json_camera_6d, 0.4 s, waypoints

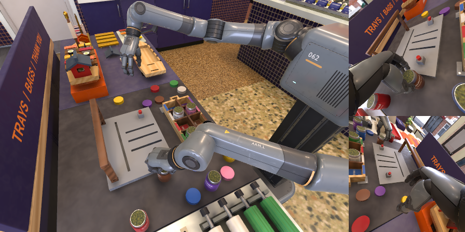R -187 -225 800, -1 69 72, -35 67 -65, 69, tips 17 4 124, 27 89 125, 6 89 124, -13 40 67. L -39 177 585, -1 68 73, 92 29 -26, 41, tips 17 -15 123, 26 -74 125, 6 -71 125, -13 -40 67. Base. Camera 620, 1 -69 -73
{"right": {"position": [-0.187, -0.225, 0.800], "rotation": [0.936, 0.259, -0.238, -0.351, 0.674, -0.649], "gripper": 0.069, "thumb": [0.017, 0.004, 0.124], "index": [0.027, 0.089, 0.125], "middle": [0.006, 0.089, 0.124], "ring": [-0.013, 0.040, 0.067]}, "left": {"position": [-0.039, 0.177, 0.585], "rotation": [0.387, -0.670, 0.633, 0.922, 0.289, -0.258], "gripper": 0.041, "thumb": [0.017, -0.015, 0.123], "index": [0.026, -0.074, 0.125], "middle": [0.006, -0.071, 0.125], "ring": [-0.013, -0.040, 0.067]}, "base": [0.000, 0.000, 0.000]}

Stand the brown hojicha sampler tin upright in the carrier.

{"right": {"position": [-0.187, -0.225, 0.800], "rotation": [0.936, 0.259, -0.238, -0.351, 0.674, -0.649], "gripper": 0.069, "thumb": [0.017, 0.004, 0.124], "index": [0.027, 0.089, 0.125], "middle": [0.006, 0.089, 0.124], "ring": [-0.013, 0.040, 0.067]}, "left": {"position": [-0.027, 0.130, 0.563], "rotation": [0.387, -0.670, 0.633, 0.922, 0.289, -0.258], "gripper": 0.024, "thumb": [0.017, -0.026, 0.122], "index": [0.026, -0.069, 0.124], "middle": [0.006, -0.067, 0.124], "ring": [-0.013, -0.040, 0.063]}, "base": [0.000, 0.000, 0.000]}
